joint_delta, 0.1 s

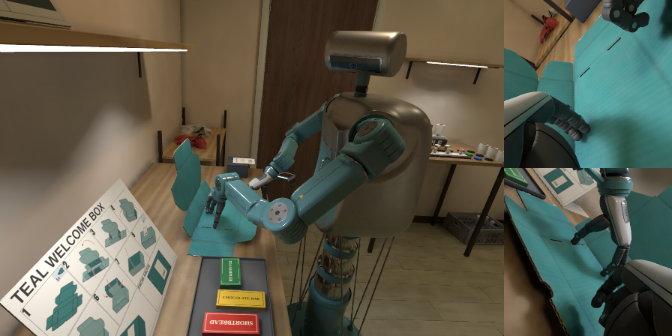R joints 39 49 -83 128 -1 -57 64, 354 -102 27, 15 9 -98, 85 49 18, 30, tips 16 15 108, 16 77 108, 6 44 74. L joints 48 20 -64 85 46 -52 -16, 499 15 17, 19 6 -98, -39 92 -2, 83, tips 14 3 124, 19 -94 126, 4 -94 125. Torso joints 375. Base. Camera 325 945 611, 4 -93 -38, -99 -7 7

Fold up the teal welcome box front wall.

R508499502498511502494497t498503498i500500500m500500500 L492499495478508518481497t501497500i502500500m500500500 B500500500
